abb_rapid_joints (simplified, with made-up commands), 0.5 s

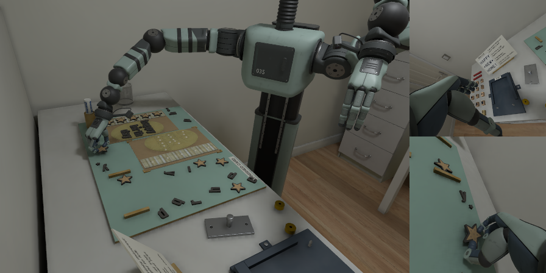R joints 93 60 56 70 24 -5 -77, 583 -441 19, 0 0 -100, 100 10 0, 12, tips 15 22 90, 15 56 92, 5 37 56, -8 34 51. L joints 153 52 53 105 70 -11 -40, 505 294 347, 0 0 -100, -100 0 0, 81, tips 13 10 103, 18 -89 104, 3 -89 105, -11 -90 102. Torso joints 746. Base. Camera 1115 298 584, -75 -43 -50, -52 85 5
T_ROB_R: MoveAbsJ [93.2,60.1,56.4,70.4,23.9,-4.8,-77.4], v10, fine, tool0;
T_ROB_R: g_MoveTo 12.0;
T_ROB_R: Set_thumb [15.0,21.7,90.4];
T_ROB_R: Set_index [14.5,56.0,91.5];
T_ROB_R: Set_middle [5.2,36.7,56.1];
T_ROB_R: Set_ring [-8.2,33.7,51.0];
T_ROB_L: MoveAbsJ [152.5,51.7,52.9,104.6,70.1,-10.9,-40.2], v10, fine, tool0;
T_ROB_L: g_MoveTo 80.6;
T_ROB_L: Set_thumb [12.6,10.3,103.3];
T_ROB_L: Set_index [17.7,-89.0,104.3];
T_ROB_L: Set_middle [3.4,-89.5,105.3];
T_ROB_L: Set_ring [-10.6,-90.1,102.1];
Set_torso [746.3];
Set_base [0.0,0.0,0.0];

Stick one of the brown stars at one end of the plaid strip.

T_ROB_R: MoveAbsJ [94.7,60.9,57.4,71.4,26.2,-4.7,-78.1], v30, fine, tool0;
T_ROB_R: g_MoveTo 9.0;
T_ROB_R: Set_thumb [14.0,23.7,89.4];
T_ROB_R: Set_index [14.5,52.5,90.5];
T_ROB_R: Set_middle [5.2,36.9,55.9];
T_ROB_R: Set_ring [-8.2,34.2,49.0];
T_ROB_L: MoveAbsJ [152.6,51.7,52.9,104.6,70.2,-10.9,-40.3], v10, fine, tool0;
Set_base [-0.2,0.0,0.0];
